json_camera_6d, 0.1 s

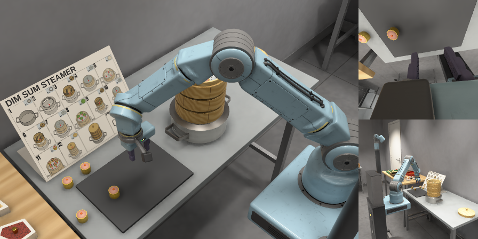R -139 110 1216, 0 71 70, 70 -50 51, 48. Base. Camera 1085, 1 -71 -70
{"arm": {"position": [-0.139, 0.110, 1.216], "rotation": [-0.715, -0.491, 0.498, 0.699, -0.499, 0.512], "gripper": 0.048}, "base": [0.000, 0.000, 0.000]}

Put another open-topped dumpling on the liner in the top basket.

{"arm": {"position": [-0.168, 0.156, 1.218], "rotation": [-0.715, -0.493, 0.496, 0.700, -0.497, 0.513], "gripper": 0.048}, "base": [0.000, 0.000, 0.000]}
